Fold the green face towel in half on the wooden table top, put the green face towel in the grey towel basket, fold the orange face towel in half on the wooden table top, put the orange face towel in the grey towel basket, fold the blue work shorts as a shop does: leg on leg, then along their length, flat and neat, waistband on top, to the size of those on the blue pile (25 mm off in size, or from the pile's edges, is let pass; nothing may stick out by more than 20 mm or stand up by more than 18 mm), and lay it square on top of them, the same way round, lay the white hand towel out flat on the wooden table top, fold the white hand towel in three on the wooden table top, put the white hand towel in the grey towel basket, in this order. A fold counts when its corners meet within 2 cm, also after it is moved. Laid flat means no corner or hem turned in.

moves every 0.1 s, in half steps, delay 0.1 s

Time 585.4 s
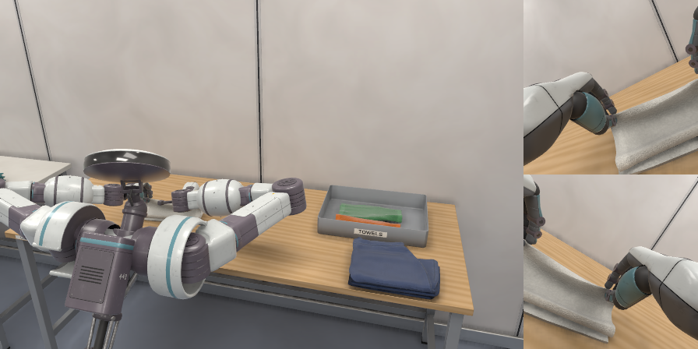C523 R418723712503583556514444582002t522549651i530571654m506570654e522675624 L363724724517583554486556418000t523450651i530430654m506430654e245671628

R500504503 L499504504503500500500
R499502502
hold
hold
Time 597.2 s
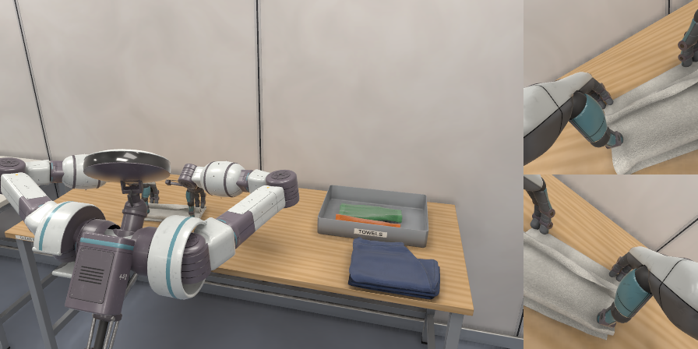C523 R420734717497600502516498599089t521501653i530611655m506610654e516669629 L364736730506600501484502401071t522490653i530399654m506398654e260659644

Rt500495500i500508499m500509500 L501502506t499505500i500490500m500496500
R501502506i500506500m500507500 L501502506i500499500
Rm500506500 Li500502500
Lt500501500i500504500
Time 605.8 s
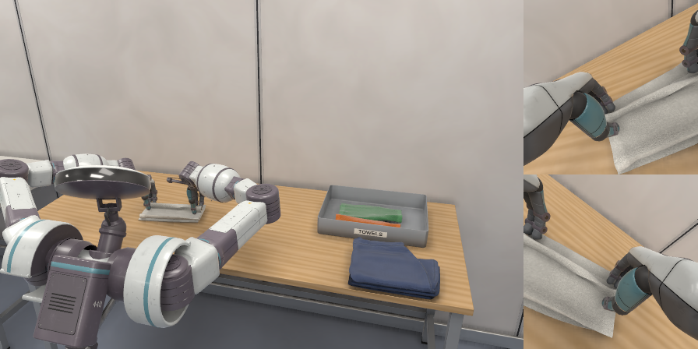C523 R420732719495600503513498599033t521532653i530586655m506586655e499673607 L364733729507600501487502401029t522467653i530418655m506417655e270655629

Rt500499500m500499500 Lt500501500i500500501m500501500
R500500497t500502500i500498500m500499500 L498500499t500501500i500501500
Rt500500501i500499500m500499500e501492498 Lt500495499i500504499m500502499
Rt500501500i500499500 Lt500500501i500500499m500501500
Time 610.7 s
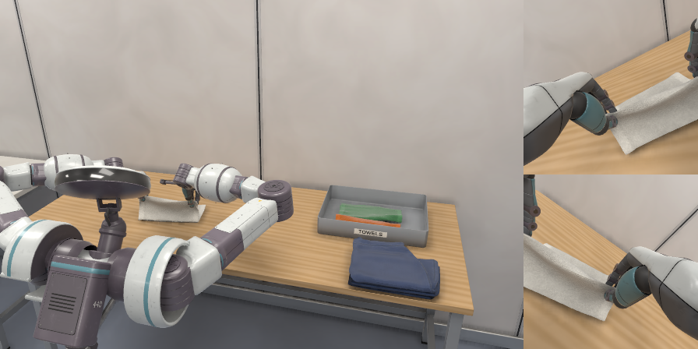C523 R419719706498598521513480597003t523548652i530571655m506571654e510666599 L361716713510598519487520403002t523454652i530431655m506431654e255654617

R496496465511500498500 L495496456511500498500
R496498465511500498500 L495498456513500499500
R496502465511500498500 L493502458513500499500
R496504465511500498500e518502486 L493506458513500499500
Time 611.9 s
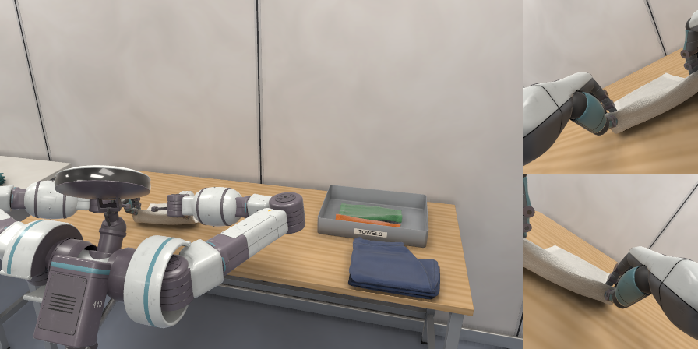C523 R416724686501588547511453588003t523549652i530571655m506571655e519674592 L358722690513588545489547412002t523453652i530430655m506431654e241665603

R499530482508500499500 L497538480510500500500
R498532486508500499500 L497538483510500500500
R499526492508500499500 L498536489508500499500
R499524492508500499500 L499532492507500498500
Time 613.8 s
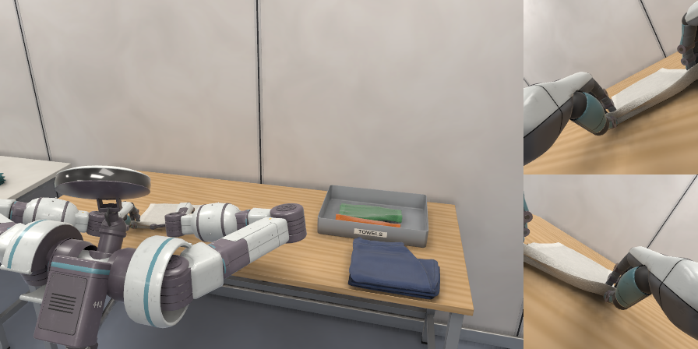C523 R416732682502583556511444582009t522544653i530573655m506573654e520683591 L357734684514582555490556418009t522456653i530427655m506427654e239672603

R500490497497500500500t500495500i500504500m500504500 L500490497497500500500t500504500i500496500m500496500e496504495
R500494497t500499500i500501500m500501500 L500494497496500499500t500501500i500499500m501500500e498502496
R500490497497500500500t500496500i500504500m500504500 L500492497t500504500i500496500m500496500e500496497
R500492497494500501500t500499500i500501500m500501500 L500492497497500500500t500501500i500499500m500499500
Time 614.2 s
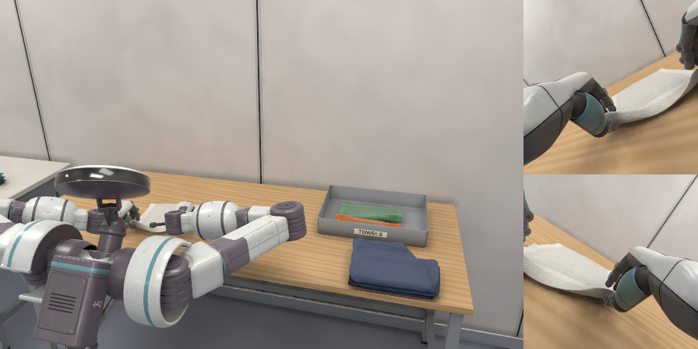C523 R415731681502584555511445583017t521539653i530576655m506576654e520681591 L357732684514584553489555417016t521460653i530424655m506424654e239673602

R500486497492500501500t500496500i500505500m500504500 L500486497493500502500t500504500i500496500m500496500
R501480496489500502500t500499500i500501500m500501500 L500480497489500502500t500501500i500499500m500499500
R499480494487500501500t500496500i500504500m500505500 L498478496486500502500t500504500i500496500m500496500
R499480494487500501500t500499500i500501500m500501500e500472500 L498478496487500501500t500501500i500499500m500499500
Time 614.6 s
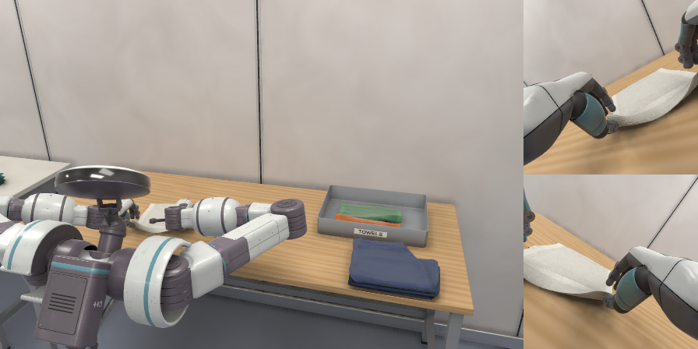C523 R415728680501587550511450586024t521536653i530580654m506580654e521679591 L357730683513586549489550414022t521463653i530421655m506421654e238671601

R499480494487500501500t500496500i500504500m500504500e500470500 L498480496487500501500t500504500i500496500m500496500
R499478494486500502500t500493500i500507500m500506500e501472498 L499480494486500502500t500506500i500493500m500494500
R499480494485500504500m500507500e502474497 L499480494485500504500t500508500i500492500m500493500
R500478493483500503500 L500480493483500503500
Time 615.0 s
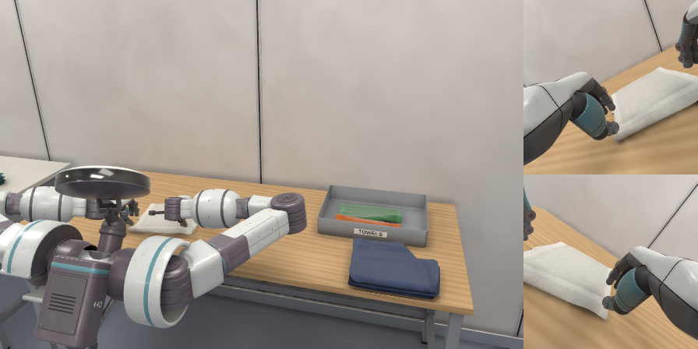C523 R415725679501590543511457590029t521534653i530583654m506583654e521673591 L357726682513590542489543410027t521466653i530418655m506418654e238668600

R500480490482500501500 L500480493480500503500m500497500
R497478490479500502500 L499478492480500503500
R499476492480500503500 L499478494480500503500
R499480492482500501500 L499480494482500501500
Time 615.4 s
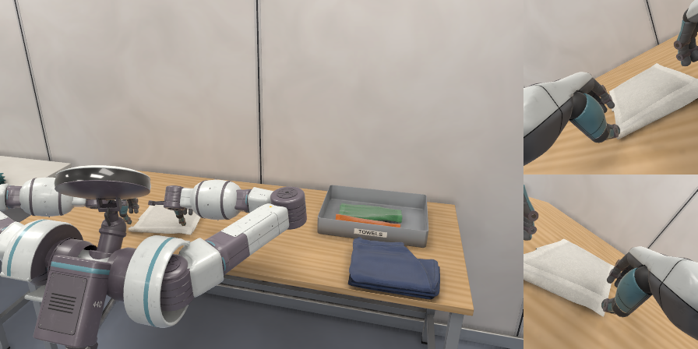C523 R415720676499595530512471595040t521528653i530588655m506589654e520668590 L357722679510595528488529405041t521473653i530411655m506411654e239664600

R499488494489500502500 L501488496
R498494499
L500500500499500502500
L500500500
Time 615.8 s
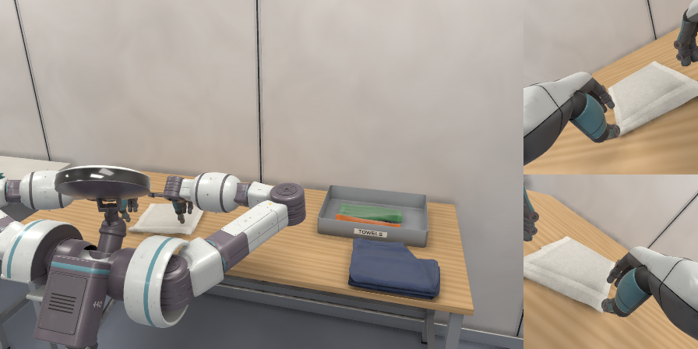C523 R415717675497598521512479597040t521528653i530588655m506589654e520665591 L357719678510597520488521403041t521473653i530411655m506411654e239661601

hold
Rm500499500 Lt500499500i500501500m500501500
R500502507497500500500 L502502507498500499500
R501504516t501502500i500499500m500498500e495492504 L507504515496500499500t500498500i500502500
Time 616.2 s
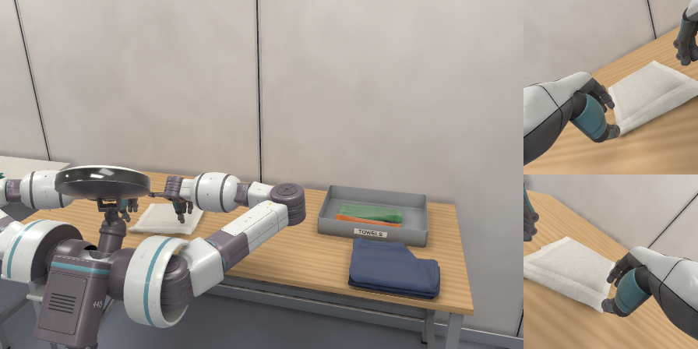C523 R415717675497598521512479597040t521528653i530588655m506588654e520665591 L357719678509598520488521403041t521473653i530411655m506411654e239661601

R503506527494498501500t501504500m500499500 L511506525493500500500t501497500
R502508534493498502500t501508499i500496500m500499500 L513508529493500500500t501494499i500504499m500501500
R501510536490498503500t500502500i500498500m500497500 L514510532492498501500t500498500i500503500m500503500
R501512533490498503500t500501500m500499500 L512512531492498501500t500498500m500501500
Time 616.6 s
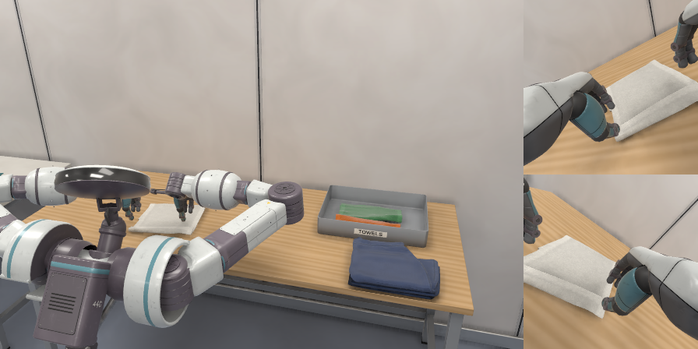C523 R415719680496599517512484598034t522533653i530586655m506587654e518665592 L359720683510598515488516402035t522468653i530414654m506412654e242659604

R500512530493498502500t500504499i500497499m500497499 L512512528492498501500t500495499i500504499m500502499e520496524
R502514528493500502500t500501500i500497500m500498500 L511514525493498500500t500499500i500502500m500502500
R503514527493500502500t500502500i500496500m500495500 L511514523491500499500t500501500i499500500m500500501
R501514523492498504500t500502501 L509514521491500499500t500499500i500501500m500501500
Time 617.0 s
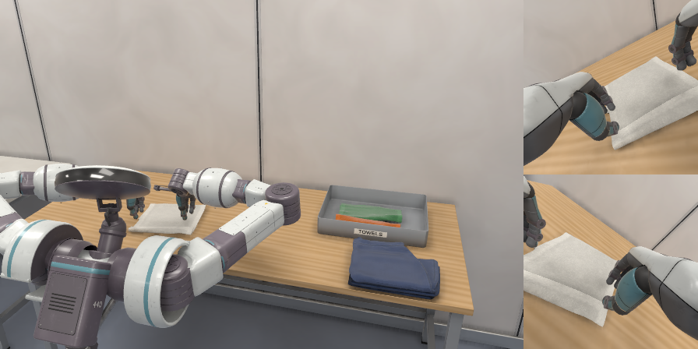C523 R415721686494599510511490599029t522535653i530583654m506584654e516667594 L361723689509599509489510401029t522466653i530418654m506415654e247657610

R500516520492498504500t500499500i500499500m500499500e492504507 L507516520492498501500t500501500i500501500m500501500
R501518518492498501500t500503500i500498500m500499500e492502507 L507518518492498501500t500497500i500504500m500505500
R502518514492498501500t499501500i500499500m500499500e492504507 L505518514493498500500t500497500
R502520511493498502500t500504500i500496500m500495500e492510507 L503518510493498500500i500504500m500505500
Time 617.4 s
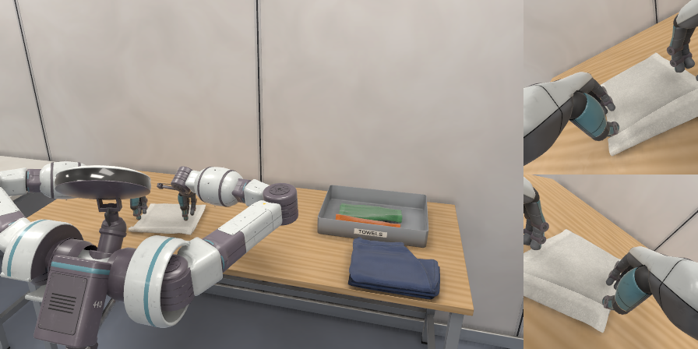C523 R415725690493600504510497599025t522536653i530581654m506581654e514668596 L363727692509600502490503401027t522466653i530419654m506417655e251656614

R501520508496500502500t500503500i500496500 L502520507t500497500m500504500
R502522507i500498500m500499500 L502522507497500500500t500501500i500501500m500501500
R502526504t499500500m500499500 L501526506t500496499i500503499m500502499
R499528504500500500500t500502500i500498500m500498500 L500526503t499499500i500502500m500502500
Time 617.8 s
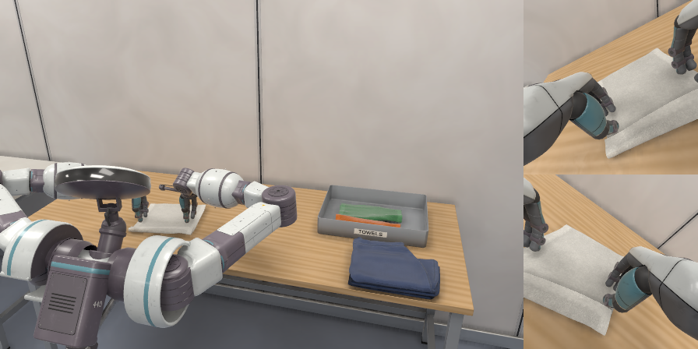C523 R415729692492600501509500600018t522539653i530577654m506577654e513670597 L363731694509600499491500400021t522463653i530422654m506421655e253656616

R500526503m500498500 L500526503t500501500i500499500m500501500
R499522502t500501500i500499500m500499500 L502522501t500498500i500501500m500501500
R500516500t500501500 L500518500t500501501i500500501m500501500
R500514500t500505498i500497499m500498499 L500514500t500501500i500499500m499500500
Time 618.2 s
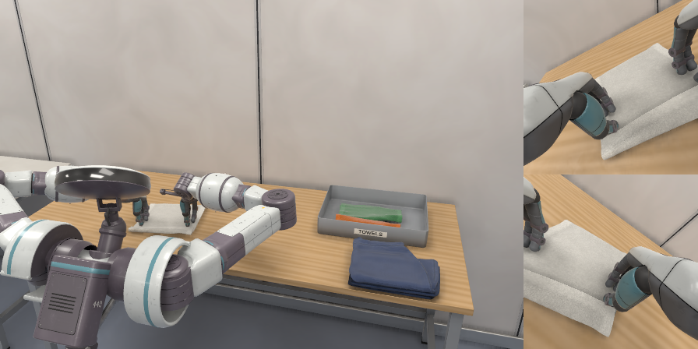C523 R415735692492600501509500600015t522540653i530576654m506576654e513673597 L363736694509600499491500400018t522462653i530423654m506423654e254658617

Rt501510497i500494498m500496499 Lt500496499i500502499m500502499
Rt501511497i499493498 Lt500499500i500501500m500501500
Rt501508498i499494498m500497499 Li500501500m501500500
Ri500497499 Lt500496499i500503499m500501500
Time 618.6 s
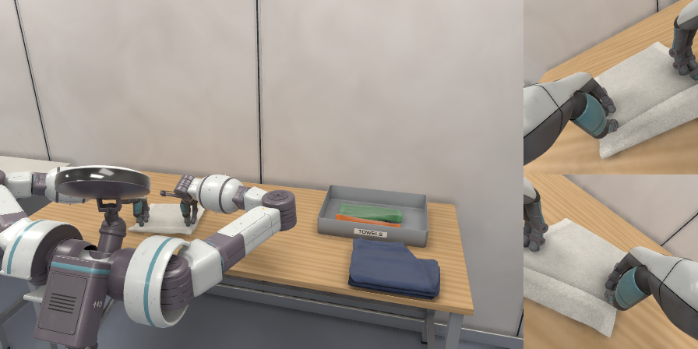C523 R415736692492600501509500600001t523550650i530570653m506572653e513675598 L363737694509600499491500400015t522460652i530424654m506424654e254658617

Rt499490503i500505502m500503501 Lt501489497i500507498m500503499
Rt499488503i501508502m500506502 Lt501490497
R500500497i500507502m500507502e500492500 L500502497t500498500i500501500m500500501
R501498496t499493501i500505501m500508502 L499502494t499509502i500492501m500495501
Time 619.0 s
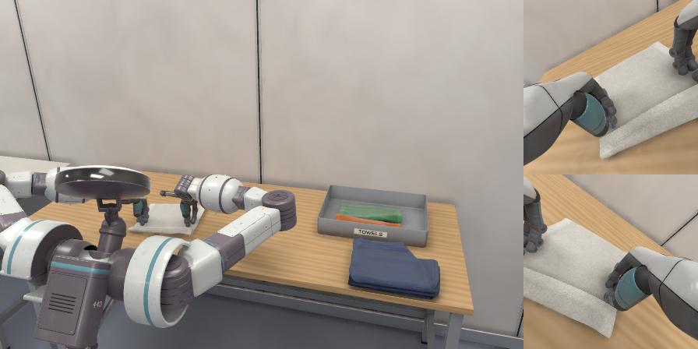C523 R415736692492600501509500600012t522543653i530574654m506574654e513675598 L363738694509600499491500400002t523452650i530431652m506427653e254658617

R499498494i500504501m500508502 L499500494t499513503i500489502m500493501
R499500494t500497500i500503500m500507501 L499502494t499509502i500492502m500494501
Rt500496500i500504500m500507501 L501502496t500507501i500494501m500492501
R501502496i500502500m500505500 L500502497i500497500m500494501
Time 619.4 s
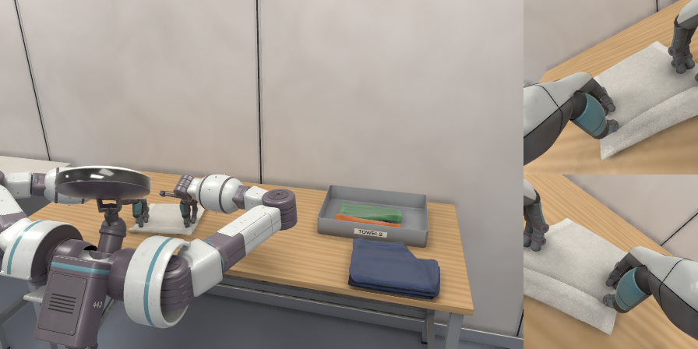C523 R415735691492600501509500600022t521538653i530579655m506582655e513673597 L363737693509600499491500400021t521463653i530421655m506421654e254659617

R499502494t500494500i500504500m500507500 L500502497t500507500i500495500m500492501
R499502494m500505500 L498502496t500504500i500499500m500496501
R499502494t500491501i500505500m500506500 L499502494t500507500i500496500m500493501
R501502496i500503500
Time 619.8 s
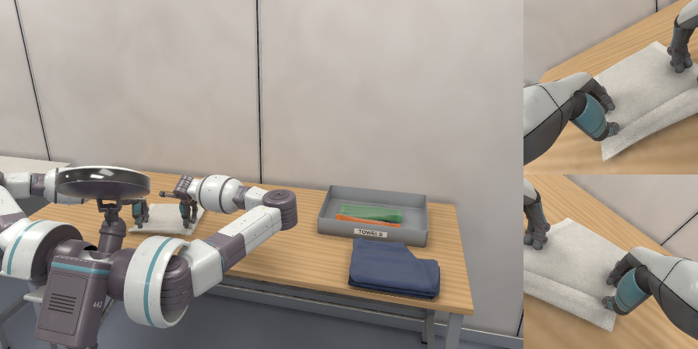C523 R415735690492600501509500600032t521533653i530583655m506587654e513674597 L363737692509600499491500400031t521468653i530417655m506415654e253659616

R501502496t500491500i500505500m500506500 L500502497t500509500i500494500m500492501
R499502494t500493500i500503500m500504500 L498502496t500506500i500497500
R499502494t500491500i500505500m500506500 L499502494t500507500i500495500m499491501
R499502494m500504500 L499502494t500502500
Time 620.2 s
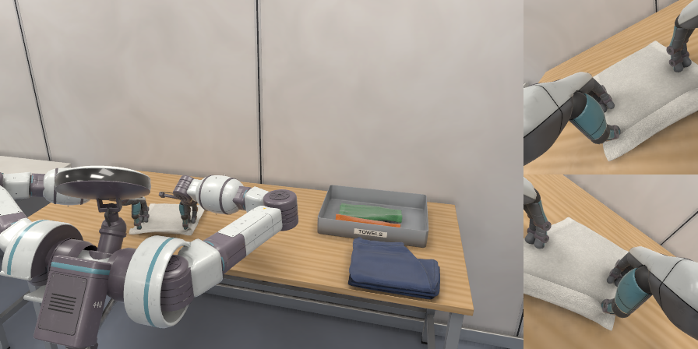C523 R415735689492600501509500600043t522526653i530588655m506592654e514674596 L363737691509600499491500400044t521475653i530412654m506409654e253659616

R499502494t500491500i500505500m500506501 Lt500502500i500495500m499492500
R499502494i500504500 L500504497m500493500
R499500494t499493500i500505500m500505501 L498504496t500502500i500496500m500493500
R499500494t499494500i500504500m500505500 L498502496t500503501i500497500m500494501
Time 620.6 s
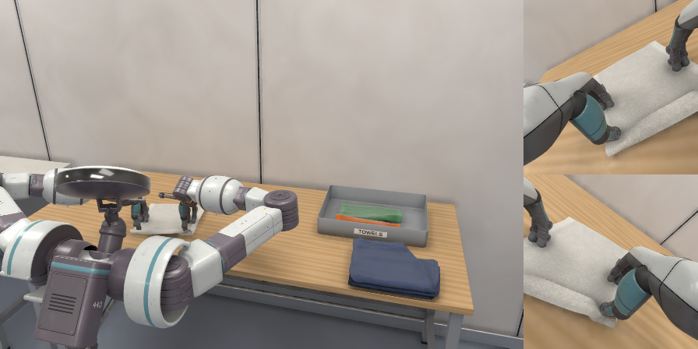C523 R415735687492600501509500600056t522519653i530593655m506597655e514674596 L363737690509600499491500400052t521477653i530407655m505403654e253659616

R499502494t499494500i500504500m500506500 L498502496t500505501i500496500m500494501
Rm500504500 L500502497t500505500
Rt499497500 Lt500504500m500497501
Rt499499500i500499500m500503500 Lt500503500
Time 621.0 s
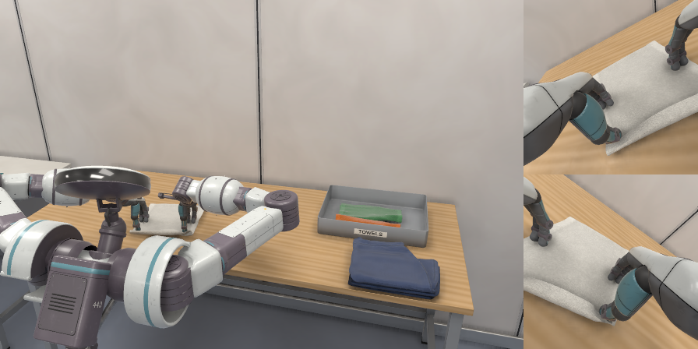C523 R415735686492600501509500600064t522514653i530597655m506601654e515674596 L363737689509600500491500400060t521481653i530403655m505399654e252659615

Rt500506500i500497500m500499500 Lm501499501
Rt500511500i500494500m500497500 Lt500500499m501498500
Rt501515499i500492499m500495499 Lt500495500i500503500m500501500
Rt501513499i500492499m500494500 Lt500491499i500505499m500502499
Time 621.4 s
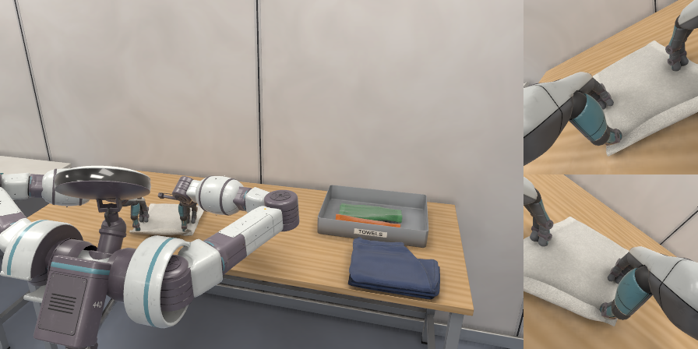C523 R415735686492600501509500600055t522521653i530593655m506600654e515674596 L363737689509600500491500400061t521483653i530403655m506399654e252659615

Rt501511499i500492499m500493500 Lt500491500m500503500
Rt500506499m500494500 Lt500493499i500504500m500503500
Ri500496500m500495500 Lm500503500
Rt499503500i500497500m500495500 Lt500497499i500503500m500503500
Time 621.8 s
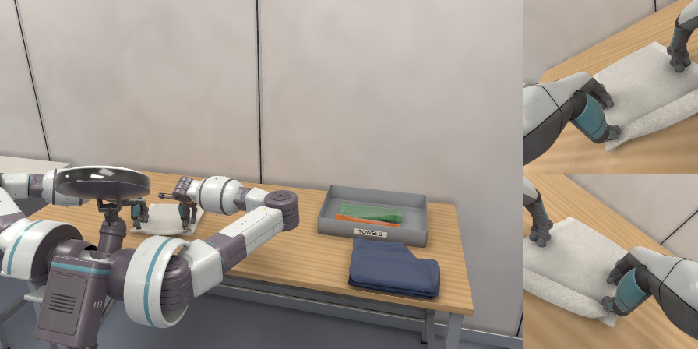C523 R415735686492600501509500600036t523533652i530585654m506593654e515674596 L363737689509600499491500400049t522474653i530408654m506401654e252659615

Rt499501500 Lt500498500m500503500
Rt499499501 Lt500500501i500501500
Rt500500501i500498500m500497500 Lm500502500
Rt500499501i500499501m500498500
R500500497t500497500i500503501m500501500 L498502499t500502500i500499500
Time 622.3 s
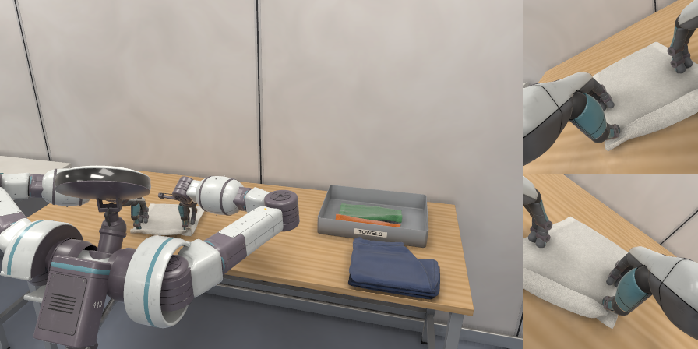C523 R415735686492600501509500600030t522534653i530581654m506588654e515674596 L363737689509600499491500400044t522472653i530410654m506404654e252659615

R501500496500498500500t500497500m500499500 L498502496500502500500t500503500m500502500
R501500496500496500500t500493500i500507500m500502500 L498502496500504500500t500508500i500494500m500499500
R501500496t500497500i500503500m500498500 L499500494t500504501i500497501m500502501
R499500494499498502500t500494500i500505500m500502500 L499500494500502500500t500507500i500495500m500498501
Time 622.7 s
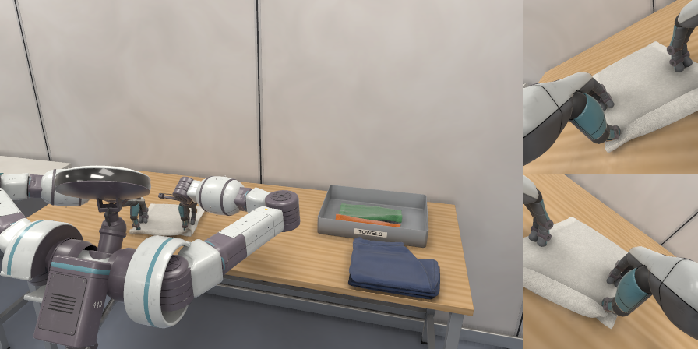C523 R415735686492600501508499600038t522530653i530586654m506589654e515674595 L362737689508600499489500401050t522476653i530407654m506405654e251659615

R500500493499498502500t500498500i500502500m500501500 L498500496500504500500i500499500m500500501
R502500494500496500500t500495500i500505500m500505500 L498502496t500508500i500496500m499495501
R501500496t500498500i500502500m500503500 L498502496498502499500t500503500i500499500m499498500
R501502496500498500500t500495500i500504500m500506500 L499500494498502499500t500503500i500496500m499495500
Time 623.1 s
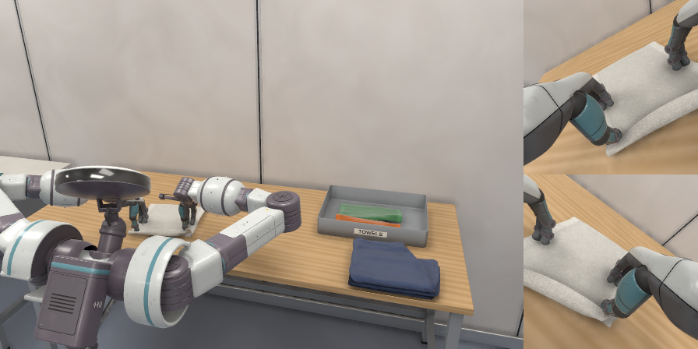C523 R415735684491600501506500600045t521526653i530591654m506592654e516674594 L362737688508600500487501401059t521483653i530403655m506403655e250659614

R501502496500498500500t500498500i500501500m500501500 L498500496500504500500t500499500i500499500
R502500494t500495500i500504500m500503500 L498502496t500503500i500495500m500493500
R502500494500498500500t500498500i500502500m500501500e502492497 Lt500501500i500499500m500496500
R499500494t500495500i500505500m500505500 L498502496t500504500i500496500m501494500e498506499
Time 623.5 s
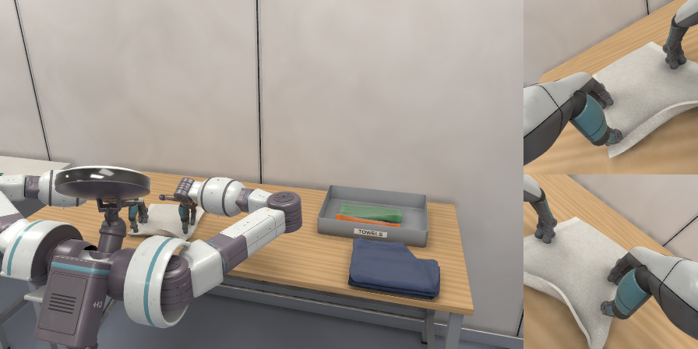C523 R415735683491600501504499600052t521522653i530594655m506595654e517674594 L362737687509600499485501401065t521484653i530400655m505398654e250659613

R499500494t500499500i500501500m500502500 L498500496t500501500i500499500m501497500e497506498
R499502494t500496500i500504500m500504500 L498502496498502499500t500504500i500495500m501494500e494508495
R501500496t500499500i500501500m500501500 L499502494t500501500i500499500m500497500
R501500496t500495500i500505500m500504500 Lt500504500i500496500m500494500
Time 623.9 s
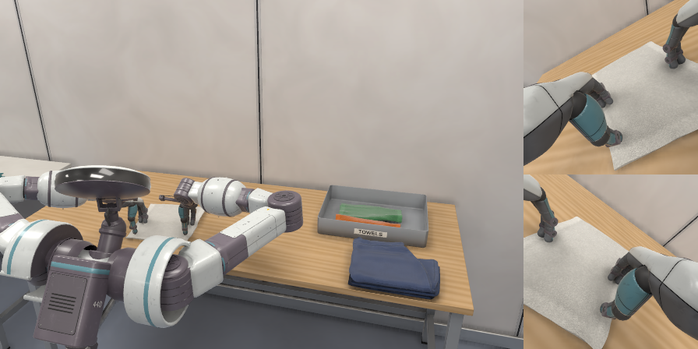C523 R415735682491600501504499600059t521519653i530597655m506599654e518673593 L361737686509600499484500401071t521487653i530397655m506393654e249660612

R499500494498498499500t500499500i500501500m500501500 L499500494t500502500i500499500m500497500
R499502494t500496500i500504500m500504500 L499502494500502500500t500505500i500495500m500495500
R499500494t500499500i500501500m500501500 Lt500502500i500498500m500498501
R501500496t500496500i500504500m500505500 L498502496t500505500i500495500m499496501
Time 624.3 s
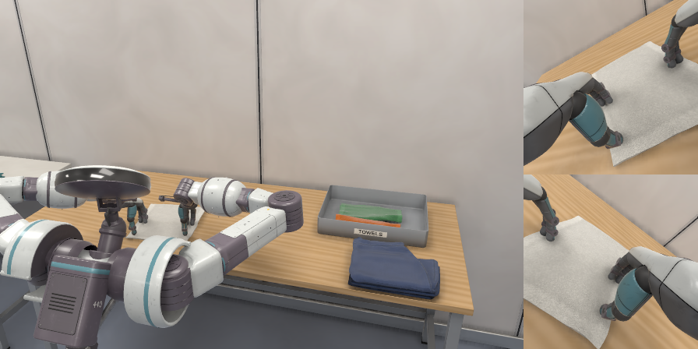C523 R415735681492600500503500600064t521516653i530600655m506602654e518673593 L361737685509600499484500401077t521490653i530394655m506389654e248661612

R501500496t500499500i500501500m500501500 L499500494t500503500i500499500m499498501
R501502496t500496500i500504500m500504500 L499502494t500506500i500495500m499495500
R499502494t500499500i500501500m500501500 L498502496t500502500i500498500m500498500
R500500493t501496500i500504500m500504500 L498502496499502502500t500505500i500495500m500495500
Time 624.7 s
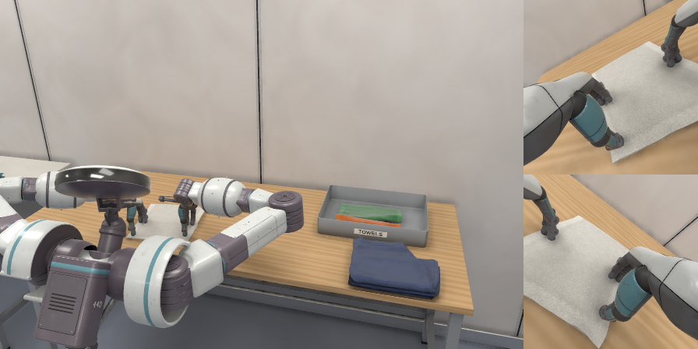C523 R415735680492600500503500600070t521514653i530603655m506605654e518673593 L361737684509600499483501401085t521494653i530391655m505386655e248661611

Rt501499500i500501500m500502500 L498502496t500502500i500498500m500497500
R501500496t500496500i500504500m500504500 L498502496t500505500i500495500m500495500
R501502496499498502500t500493500i500506500m500507500 L498502496t500507500i500493500m500492499
Rt500490500i500509500m500511500 Lt500510500i500490500m500488499
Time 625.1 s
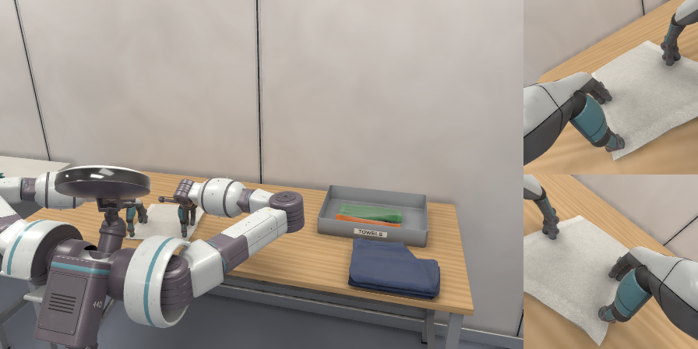C523 R415735679492600500503500600078t521510653i530607655m506610654e519673592 L361737683508600499482500402095t521499653i530385655m506382655e247661610

R501500498500500500500t500488501i500511500m500514500 Lt500510500i500491500m500486499
R500494500t500488500i500511500m500516499 L500494500
R500486500t500489500i500511500m500516499 L500486500m500494500
R500478500t500490499i500509500m500513499 L500478500m500499500
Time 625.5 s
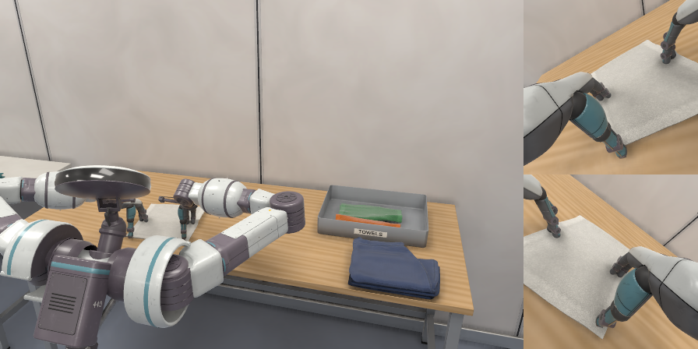C523 R415735678492600500502500600107t521496653i530620655m506626654e519673592 L360737682508600499482500402119t521510653i530374655m506368654e247661610

R500474500t500492499i500508499m500503501 L500474500t500498501i499501501m500502501
R500474500m500498501 L500474500t500501500i499500500m500507501
R500476500m500496501e497482500 L500474500
R500476500m500497500e502480497 L500474500t500501500m500505500
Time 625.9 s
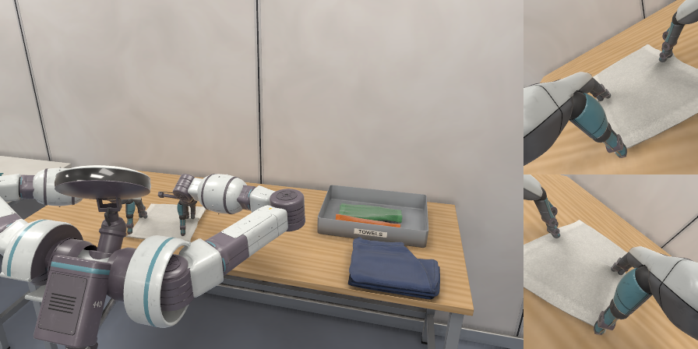C523 R415729678492600500502500600119t521487652i530629654m506632654e519671591 L360732682508600499482500402116t521509653i530376655m506371654e246659609

R500474500 L500474500
R500482500 L500484500500502500500
hold
L500500500
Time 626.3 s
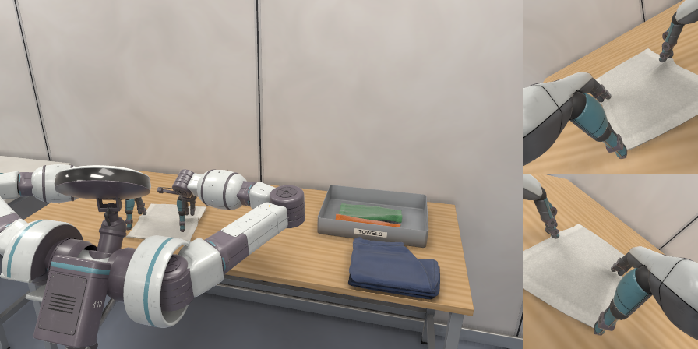C523 R415725678492600500502500600119t521486652i530629654m506630654e519668591 L360727682508600499482500402114t521510653i529378656m506374654e246658609

hold
hold
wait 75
R501502496t500503501i499498500m500497500 L500502497t500497500m500503500
R501502491500502500500t500505501m500498500 L499502494500498500500t500495500i500499499m500504500
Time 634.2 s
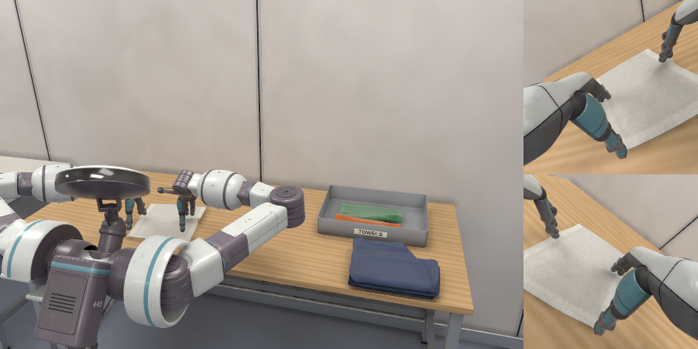C523 R415725678492600500502500600119t521486652i530629654m506630654e519668591 L360727682508600499482500402114t521510653i529378656m506374654e246658609

R503504490501502498500i500496500m500495500 L499504492m500505500
R500504490501502498500t500505501i500502499m500499500 L500504490502498501500i501500498m500505500
R500504490501502498500t500509502i500501500m500497501 L500504490502498501500i501502498m500504500
R500504490t500504500i500505498m500497500 L499504492502498501500t500498499i500504498m500505500
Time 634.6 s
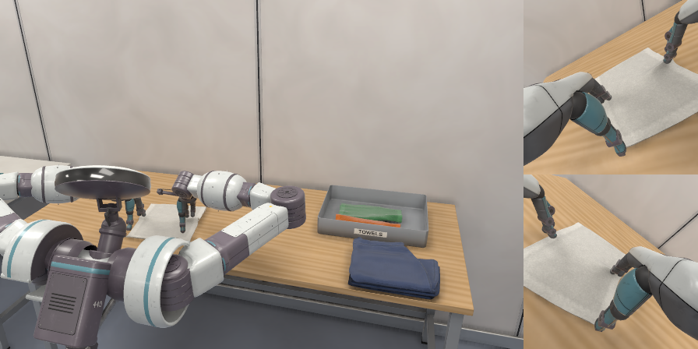C523 R416726676492600501504499600111t521492653i530620656m506626654e520668591 L360728681508600499483500401105t521505654i529380656m506379654e246658608

R503504490501502498500t500504500i500501498m500495500 L498504493502498501500t500502499i500497499m500502500
R501504488i500496499m500495500 L499504492t500495501i500501501m500506500
R501504488501502498500t500503499i500497499m500495500 L500504490502498501500t500497500i500503500m500502500
R501504488t500504500i500496500m500495500 L499504492t500494500i500507500m500505500
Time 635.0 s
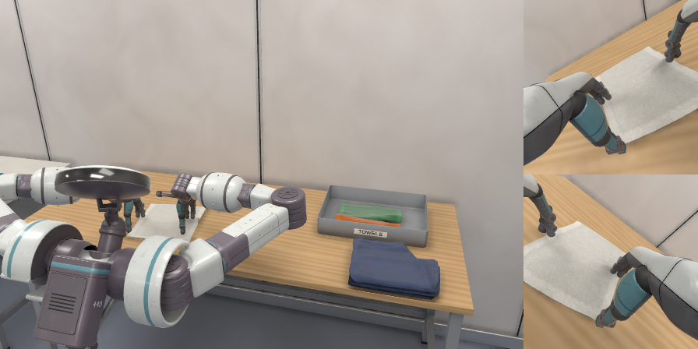C523 R416727674493600502505499600103t521497654i529620655m506622654e521668590 L360729679507600500484501401102t521504653i530380655m506384654e245658608

R501504491500502500500t500504500i500496500m500495500 L499504492t500493499i500507499m500504500
R501504491500504500500t500505500i500495500m500495500 L499504492500498500500t500499500i500499500m500503500
R501504488i500496500m500495500 L499504492i500500499
R501504488501502498500t500504500i500496500m500494500 L499504492502498501500t500499500i500503500m500503500
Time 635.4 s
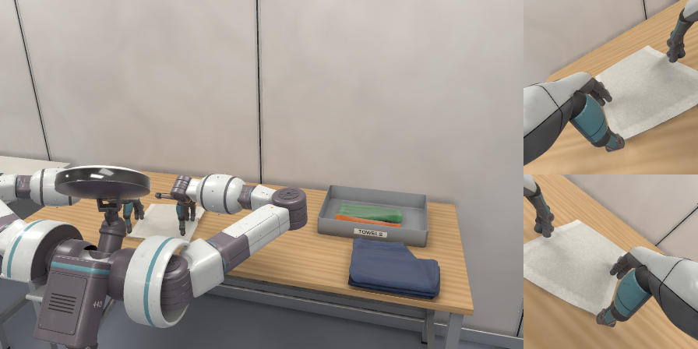C523 R416728672493600502507498600093t521502653i529615655m506616655e521669590 L360729677507600501485502401087t522496653i530388655m506389654e245658607

R501504488501502498500t500504500i500495500m500495500e501496498 L499504492502498501500t500495500m500505500
R501504491501502498500t500504500i500494500m500495500e501494498 L499504492502498501500t500491499i500507500m500505500
R501502491501502498500t500504500m500495500e501498498 L499504492t500490500i500506500m500505500
R501502488501502498500t500505500i501495500m500495500e501500498 L499504492502498501500t500496500i500505500m500505500
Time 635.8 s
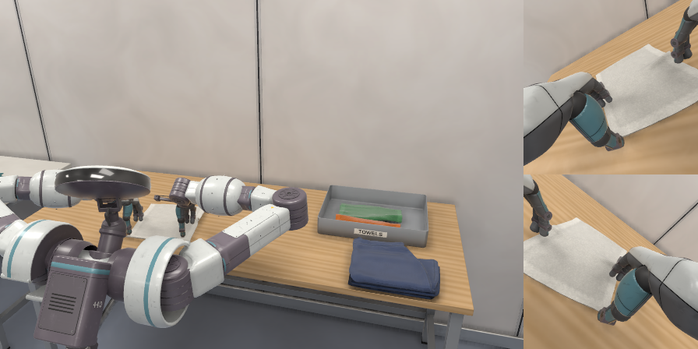C523 R417728670494600503508497600082t521507653i529609655m506610655e522668589 L360730676507600502487503401081t522493653i530391654m506393654e245659607

R501504488i501495500m500495500e501502498 L499504492t500495500i500506500m500505500
R503504490501502498500t500505500i500494500m500495500e501500498 L499504492502498501500t500496500i500506500m500505500
R501504491t500504500i500495500m500495500e505500496 L500504493i500505500m500505500
R500504490502502501500t500505500i500495500m500495500e502498497 L500506493500498500500t500496500i500505500m500505500
